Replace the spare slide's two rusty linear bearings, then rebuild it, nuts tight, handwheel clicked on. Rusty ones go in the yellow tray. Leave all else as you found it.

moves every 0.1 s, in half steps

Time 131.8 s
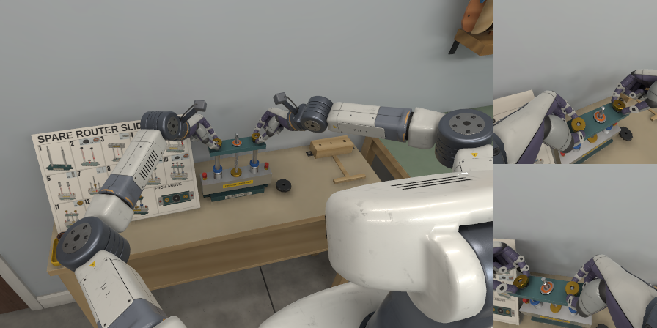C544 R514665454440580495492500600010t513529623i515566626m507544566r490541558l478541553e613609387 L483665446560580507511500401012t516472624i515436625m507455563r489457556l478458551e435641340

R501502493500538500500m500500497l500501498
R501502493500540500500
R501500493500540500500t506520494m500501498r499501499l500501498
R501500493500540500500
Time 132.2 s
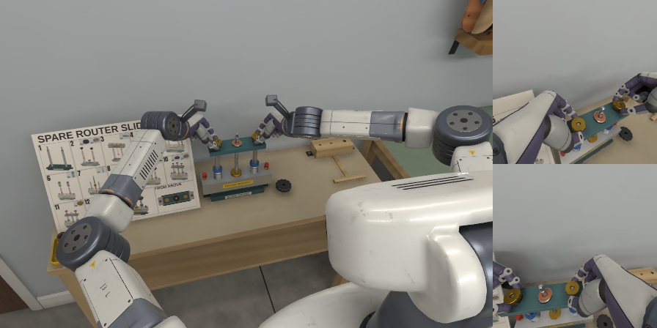C544 R513665454440579511519500598011t512529623i515566626m507544563r490541557l478542551e610608387 L483665446560580507511500401012t516472624i515436625m507455563r489457556l478458551e435641340

R501500493501538499500
R501500493501540499500t508520494r500502499
R501500493500540500500
R501502493500538500500e460490502 Lt494478493
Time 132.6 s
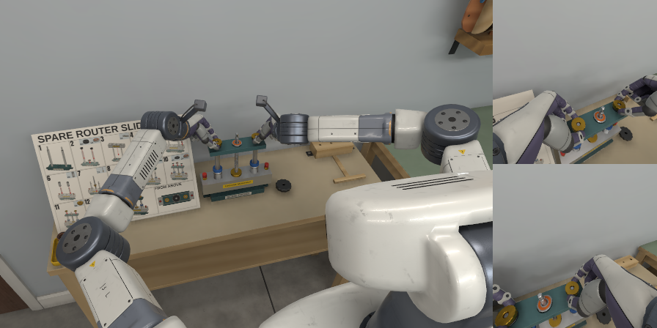C544 R513665454445579526544500590011t512529623i516566626m507545563r490543556l478542551e605608388 L483665446560580506511500401012t516472624i515436625m507455563r489457556l478458551e435641340

R500502494500534500500
R500502494500526497500
hold
Rt510520494
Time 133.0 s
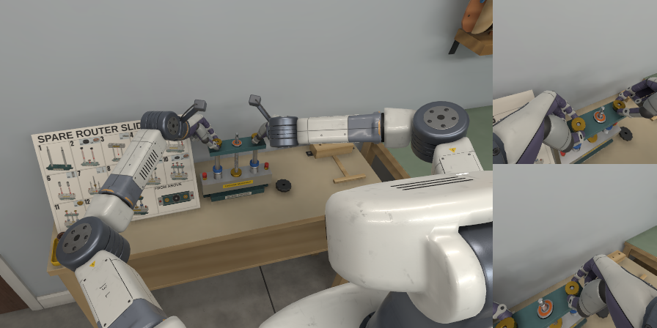C544 R513665453450580533555500584011t511530623i516566626m507545563r490543556l478542551e599606388 L483665446560580506511500401012t515472625i515436625m507455563r489457556l478458551e435641340

hold
Rt511520494i503475491
R501502496500504500500t506510498i501487497 Lt497489497i503513496
Rt499500500i501500500 L500498497500500500500t500499500i500501500
R501500496500504500500t500498500i500502500 L500496497t500502500i500498500
R501500499t500495500i500503499 Lt500504500i500496500
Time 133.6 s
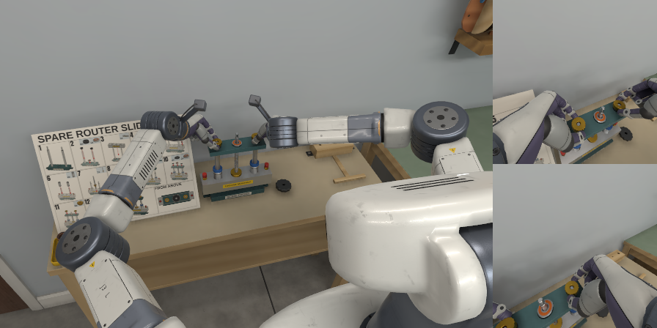C544 R514665453450580534556500583013t511529623i516569627m507545563r490543556l478542551e599606388 L482665446560580507512499401014t516474625i515433626m507455563r489457556l478458551e435641339

R501488499t501489500i499509499m500499503r500499502l500499501 L501486499t499510499i500491499m500500502r500501502l500501501
R503470500500500500500t503477501i500522499m500499507r500496504l501497503 L500470497501502501500t500520499i501477499m500500506r501503503l501503503
R515480498500498500500t503481501i499518499m500499509r500499505l500499504 L500464492505500510500t500518500i500480500m499502507r500502506l500501504
R535524494500496500500i500510499r500499503l500499503 L500474479511496521500i500488500m499501507r500501504l501501503e472474486
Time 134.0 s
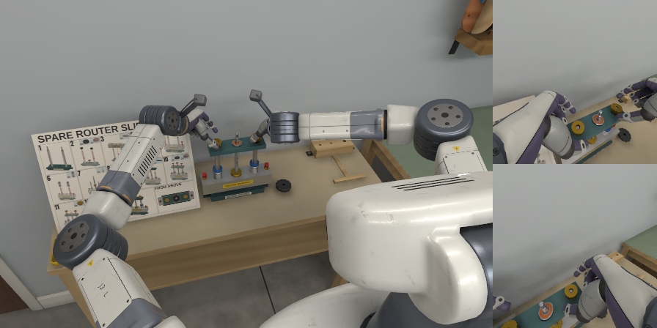C544 R515661453450580534556500583041t513509624i516588626m507543569r490540559l478540553e600604388 L482660445558581508511501401041t515491624i515413625m507456568r490460559l478460554e434639339

R553564492500496500500t501496500m500500505r500501505l501499506 L503488470514492529500i500498500m499500505r500500503l500499504
R559580492500494500500t501499500i500499500 L503498467516490530500i500501500m500500504r500500502l501501504
R559584492500494500500 L504504469516492530500m500500502r500500502l501501504
R558586490500494500500r500500502 L503506467514492532500r500500502
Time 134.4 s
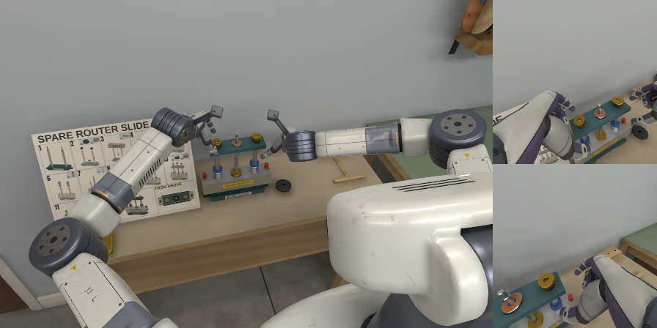C544 R526676451449580532553500585045t515505624i515588625m507543574r490541564l479539559e610611388 L482659440539590520516515402046t515495625i515411625m506457574r490460563l479461558e427635334

R558584490500496500500r500499501 L503506467514492532500r500500502
R558584490500496500500r500499501 L503506467516492530500r500500502
R558584490500494500500r500499501 L501512466516492530500
R555580490 L500516465516492530500
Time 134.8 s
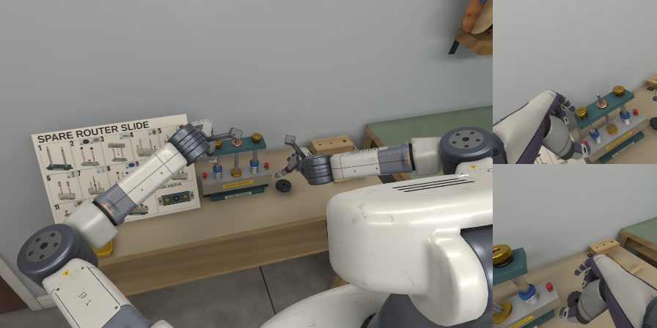C544 R538694449448580530550500587045t515505624i515588625m507543574r490540566l479539559e620621386 L482661433517593532516529406046t515495625i515412625m506457574r490460565l479461559e424636331

R548568492500496500500e528532490 L498522460514492529500
R536554493 L495532455514492529500
R522532496500498500500 L488548451511492524500
L482566448506496514500e480528466
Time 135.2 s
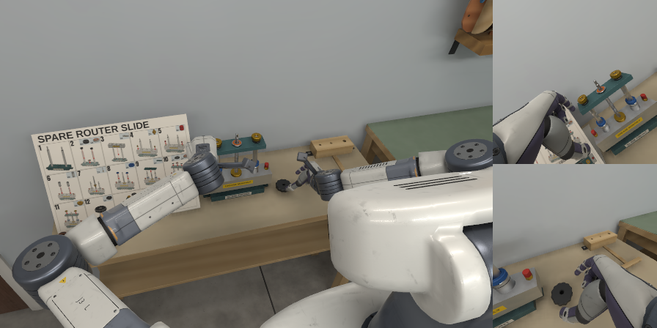C544 R546705447447580529548500588045t515505624i515588625m507543574r490540566l479539559e625626384 L480667424496591542515542410046t515495625i515412625m506457574r490460566l479461559e422640327

L479570454502498507500
L481558464
L489540476
L494518489
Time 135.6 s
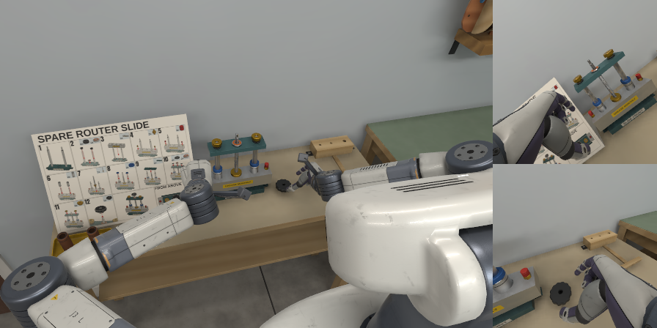C544 R546706447447580529548500588045t515505624i515588625m507543574r490540566l479539559e625627384 L476679417493590543514543411046t515495625i515412625m506457574r490460566l479461559e418645320

hold
hold
hold
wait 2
R499502501 L500502503
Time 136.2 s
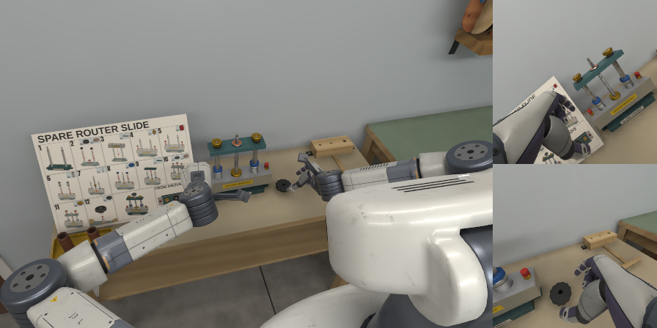C544 R546706448447580529548500588045t515505624i515588625m507543574r490540566l479539559e625627384 L476679416493590543514543411046t515495625i515412625m506457574r490460566l479461559e418645319

hold
hold
hold
R489510506
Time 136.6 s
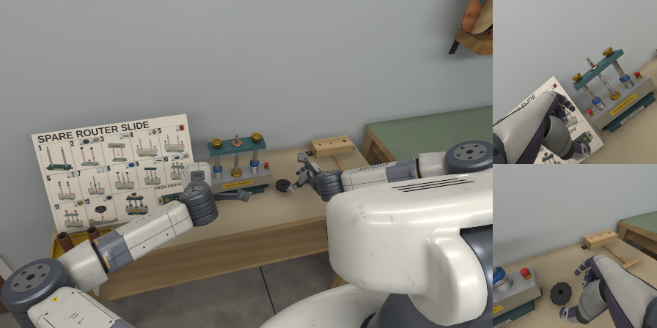C544 R546706448447580529548500588045t515505624i515588625m507543574r490540566l479539559e625627384 L476680417493590542514543411046t515495625i515412625m506457574r490460566l479461559e418645320

R476522511
R468532514
R468534514
R479532511
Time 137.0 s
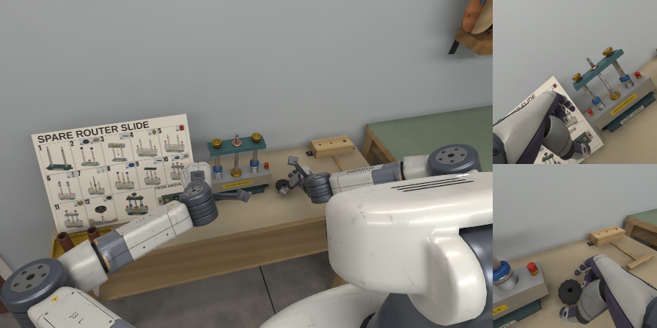C544 R539712451447580529548500588045t515505624i515588625m507543574r490540566l479539559e618631386 L476680417493590542514543411046t515495625i515412625m506457574r490460566l479461559e419645320

R490528505
R499518501
hold
hold
hold
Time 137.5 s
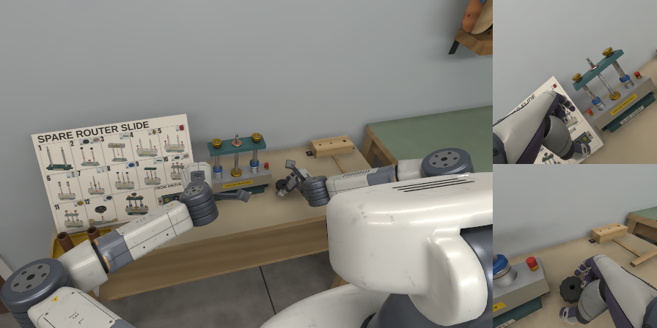C544 R539715451447580529548500588045t515505624i515588625m507543574r490540566l479539559e616634386 L476680417493590542514543411046t515495625i515412625m506457574r490460566l479461559e419645320

Rt500511500i500486500
hold
Rt500511500i500487500
Rt500508500i500496500
Rt500501500i500497500
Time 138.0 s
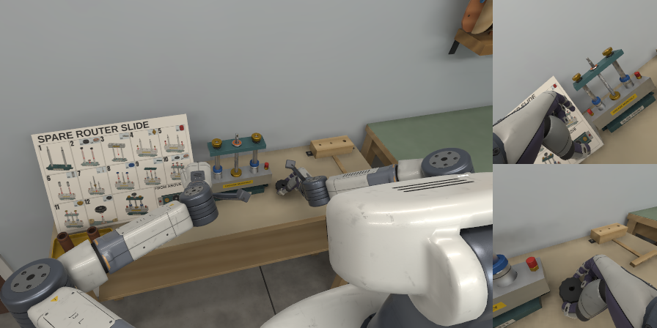C544 R539715451447580529548500588030t515514625i515576625m507543574r490540566l479539559e616634386 L476680417493590542514543411046t515495625i515412625m506457574r490460566l479461559e418645320

Rt501508499i501490499m500500498r500500498l500501498
Rt501514498i502483497m500500497r500500497l501500497
Rt501515498m500500497l501500497
R500486500t501519497i502481496m500500497r500500497l501500497
R499464499m500500497r500500497e506470503
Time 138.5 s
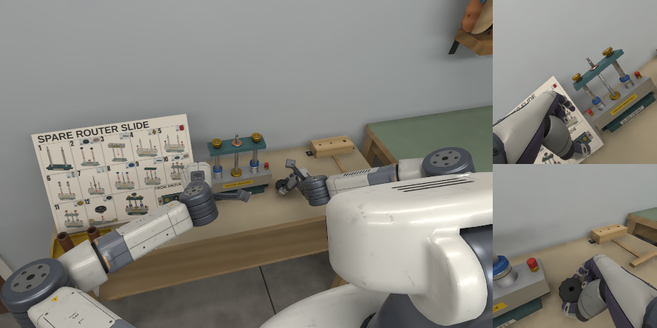C544 R539714451447580529548500588029t515515625i515574625m507543570r490540562l479539555e616634386 L476680417493590542514543411046t515495625i515412625m506457574r490460566l479461559e418645320

R493436496500496500500m500500497l500500498
R480414487500492500500m500500497r500500497l500500498
R469400480500490500500
R463398475500488500500m500500497r500501497l500501498
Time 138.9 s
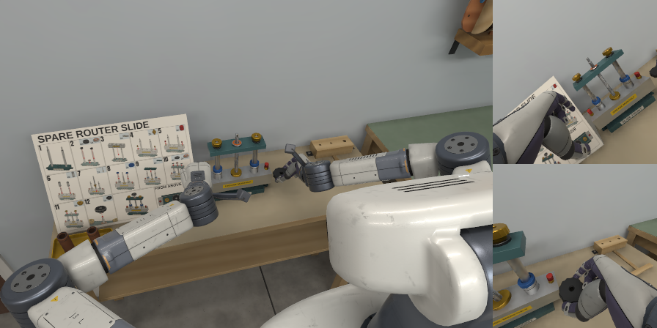C544 R534696448446580526543500590029t515515625i515574625m507544567r490540559l479539553e618623386 L476680417493590543514543411046t515495625i515412625m506457574r490460566l479461559e418645320

R462398473500486500500e506432497
R461398475500484500500e498430496
R461398475500486500500m500501498r500501499l500501499
R461398475499486499500
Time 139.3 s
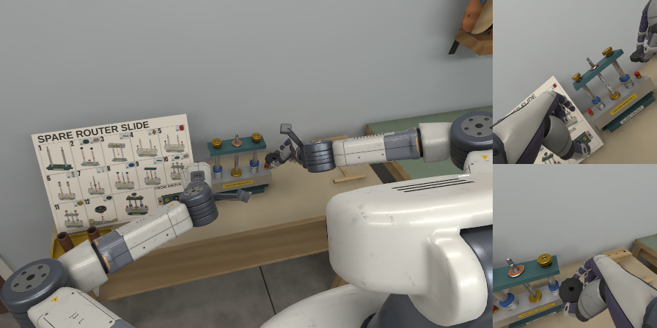C544 R526675442443580521534499594029t515515625i515574625m507544564r490541557l479541552e619609385 L476680417493590542514543411046t515495625i515412625m506457574r490460566l479461559e418645320

R461398475499486499500
R459398474499486501500m500501499r499501499l500501499
R451410477499488501500e481446491
R434428486500492500500
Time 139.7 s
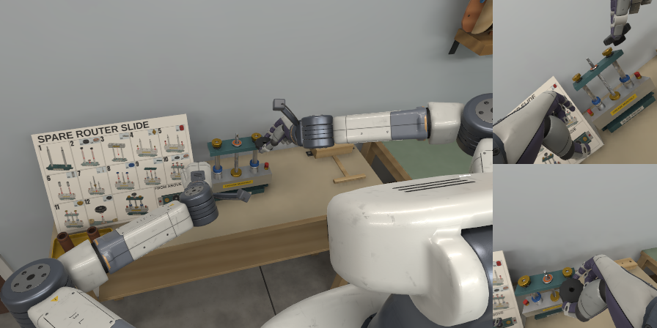C544 R517655437441580515525500597030t515515625i515574625m507545563r490542556l478542551e617598383 L476680417493590543514543411046t515495625i515412625m506457574r490460566l479461559e418645320

R423456511
R420484546
R431500564
R448506561
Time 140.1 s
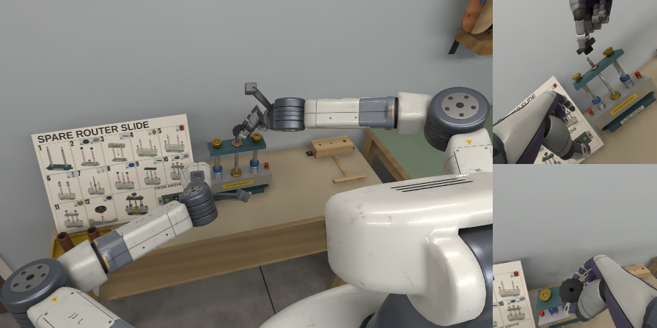C544 R501651446442580514524500597030t515515625i515574625m507545563r490542556l478542551e601597386 L476680417493590542514543411046t515495625i515412625m506457574r490460566l479461559e419645320

R466502540
R487502518
hold
hold
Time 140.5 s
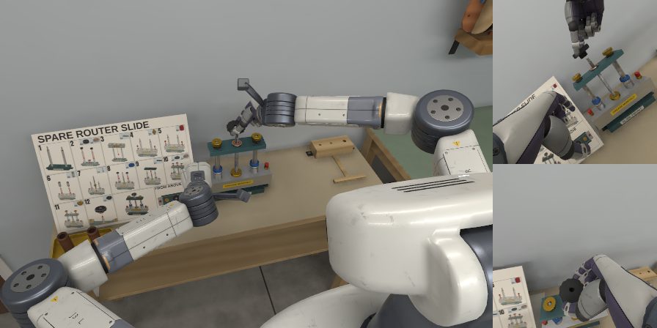C544 R498652449442580515524500597030t515515625i515574625m507545563r490542556l478542551e596599386 L476680417493590543514543411046t515495625i515412625m506457574r490460566l479461559e419645320

R501500501
hold
hold
R502508504
R505516510
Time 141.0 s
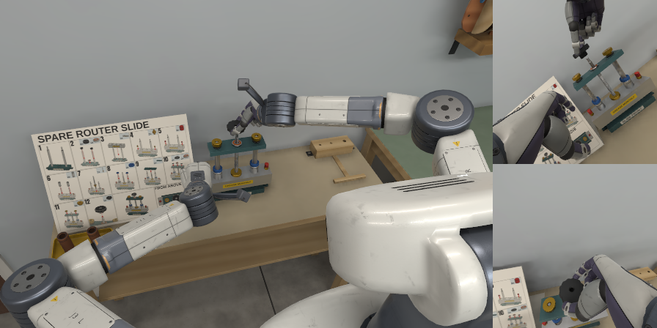C544 R499652450442580515524500597030t515515625i515574625m507545563r490542556l478542551e596599387 L476680417493590543514543411046t515495625i515412625m506457574r490460566l479461559e418645320

R503520508
R502518504
R500516500
R500514500
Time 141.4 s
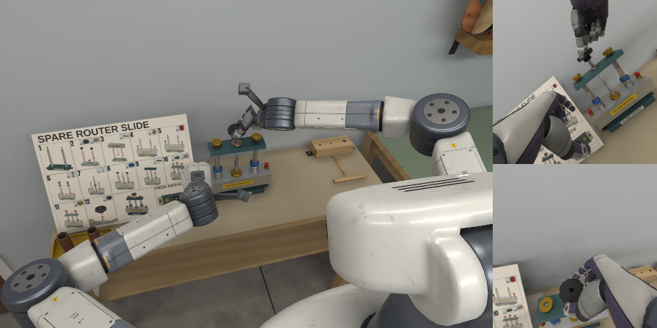C544 R499656451442580515525500597030t515515625i515574625m507545563r490542556l478542551e596601387 L476680417493590542514543411046t515495625i515412625m506457574r490460566l479461559e418645320

R500510500
hold
hold
Rt501509499i501491499
R499502501500502500500t500499500i500499500
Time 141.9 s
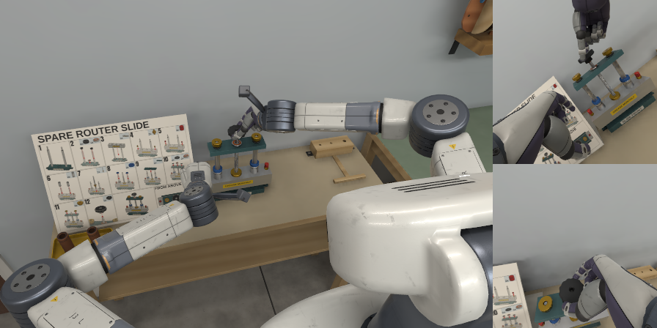C544 R499657451442580515525500597030t515514625i515575626m507545563r490542556l478542551e596602387 L476680417493590543514543411046t515495625i515412625m506457574r490460566l479461559e418645320

Rt500498500i500502500
R500498500t500496500i500504500
R498484493t500491500i500512500m500499503r500499502l500499501
R496470483500498500500i500511500m500499506r500497503l501498505
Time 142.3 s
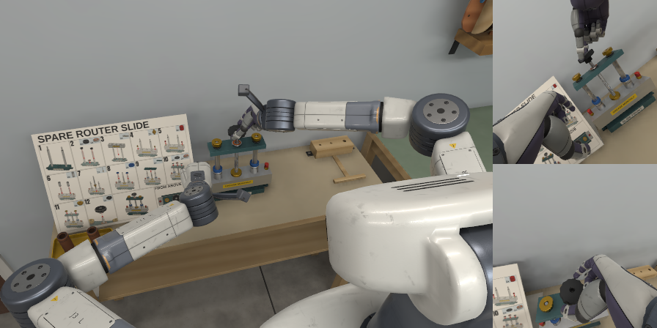C544 R499655450442580515525500597041t515508625i515583626m507545564r490541557l478541551e596601387 L476680417493590542514543411046t515495625i515412625m506457574r490460566l479461559e418645320

R492474461t500496500i500507500r500499506l500499504e504472493
R487488443t500501500m500500506l501498504
R488510451m500500505r500499503l500499504
R493524475m500499505r500500502l501499504
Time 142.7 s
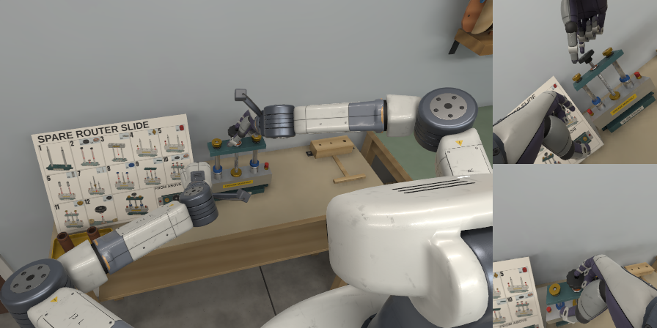C544 R497654441441580515525500597044t515507625i515587626m507544572r490540563l478539557e596597386 L476680416493590543514543411046t515495625i515412625m506457574r490460566l479461559e418645320

R497534492r500500502
R499532499r500500502
R500540500r500500502l500500501
R499548501
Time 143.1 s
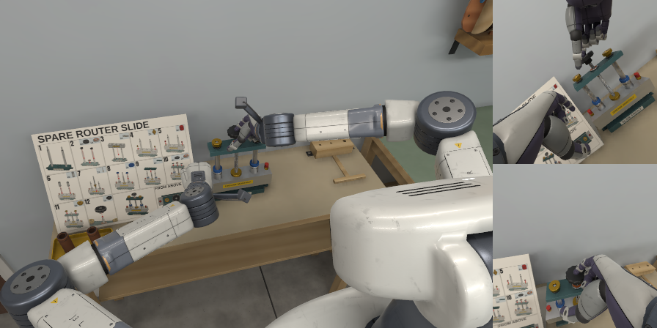C544 R497656440441579518525497597044t515507625i519588626m507543574r490540565l479539559e596599387 L476679416493590543514543411046t515495625i515412625m506457574r490460566l479461559e419645320

R497546503
R496540504
R495524506i495497500
R495506509i494497500
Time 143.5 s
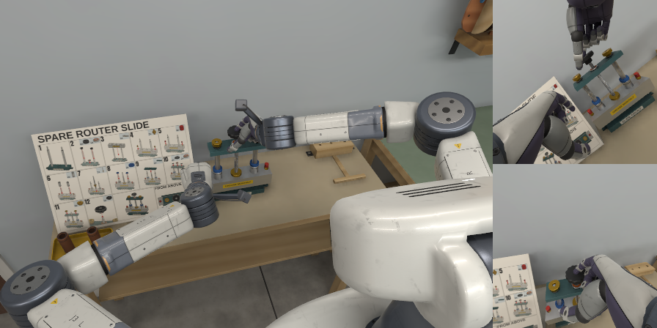C544 R497656440441579518525496597044t515507625i519588625m507543574r490540566l478539560e596600387 L476679416493590543514543411046t515495625i515412625m506457574r490460566l479461559e419645320

R500486521
R506476535i494498500
R512484549
R514502553i497505500
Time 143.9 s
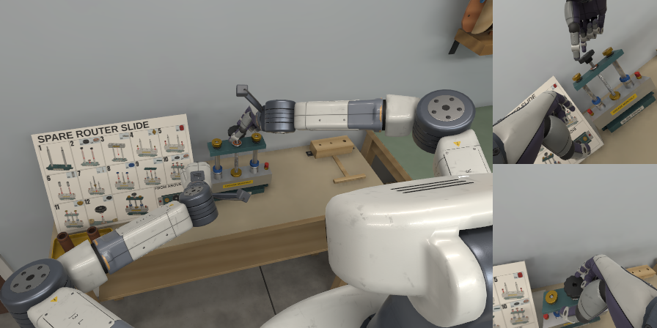C544 R498653447442580515525499597042t515507625i512585626m507543574r490540566l478539560e596598386 L476680416493590543514543411046t515495625i515412625m506457574r490460566l479461559e418645320

R509524535i501502500
R502532513i502501500
R500524500
Ri502501500
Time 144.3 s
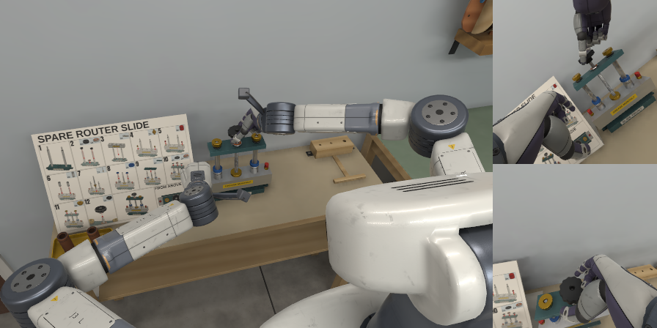C544 R499658450442580515524500597043t515507625i514586626m507543574r490540566l478539560e596602387 L476680417493590542514543411046t515495625i515412625m506457574r490460566l479461559e418645320

hold
hold
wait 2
Rt500510500i500489500
hold
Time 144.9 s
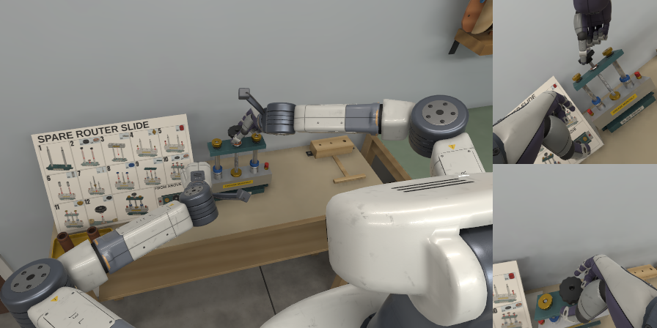C544 R499658450442580515524500597040t515509625i515585626m507543574r490540566l478539560e596602387 L476680417493590542514543411046t515495625i515412625m506457574r490460566l479461559e418645320

Rt500510500i500489500
Rt500508500
Rt500501499i500495499
Rt501510498i501486497m500500498r500501498l501501498
